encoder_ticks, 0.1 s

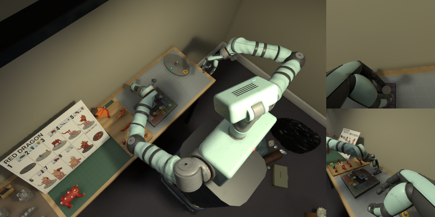R joints -17 89 19 124 140 -56 17, 342 -282 221, -26 56 -79, 91 42 0, 13, tips 13 21 105, 13 58 106, 5 37 62. L joints 62 21 -62 76 38 -77 131, 608 -10 45, 22 -42 -88, -89 -46 0, 11, tips 13 -23 104, 13 -56 105, 5 -36 62. Torso joints 256. Base. Camera 88 426 1265, 24 -33 -91, -72 -69 6
1854,3059,2262,3464,3638,1413,2238,13,13,21,105,13,58,106,5,37,62,2752,2284,1347,2914,2486,1170,3533,11,13,-23,104,13,-56,105,5,-36,62,256,0,0,2048

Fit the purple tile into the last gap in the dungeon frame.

1853,3059,2262,3465,3638,1413,2238,13,13,21,105,13,58,106,6,36,62,2747,2272,1340,2889,2466,1195,3531,4,12,-27,104,13,-51,105,5,-36,62,256,0,0,2048
